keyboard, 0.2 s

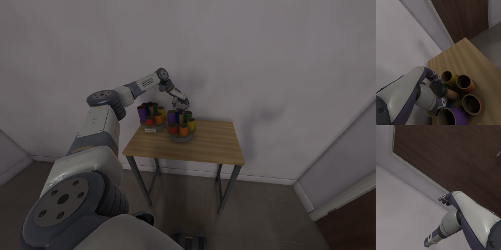R 502 174 123, 22 -11 97, 97 -5 -22, 96, tips 15 -12 123, 21 106 124, 4 106 125, -13 107 122, -28 104 102. L -45 390 675, -1 100 0, -100 -1 -6, 36, tips 16 -21 125, 24 -73 125, 6 -73 125, -10 -40 66, -22 -39 60. Head 41 37. Camera 586, 0 60 80, 100 0 0

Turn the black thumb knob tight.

L> d1 q6 x1
